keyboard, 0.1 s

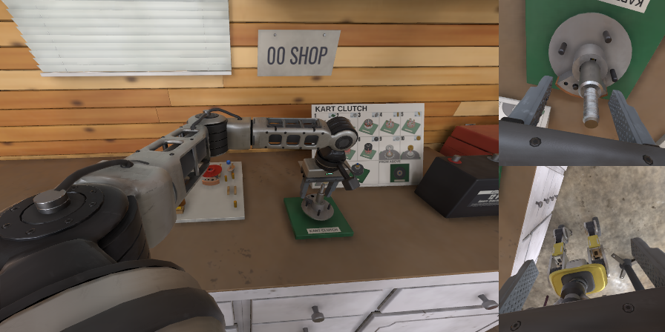R 285 13 15, 0 100 0, 64 0 -77, 110. L 198 373 427, -1 98 18, -100 0 -7, 67. Base. Head 50 33. Camera 446, 0 54 84, 100 0 0

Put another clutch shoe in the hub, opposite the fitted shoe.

L> r18
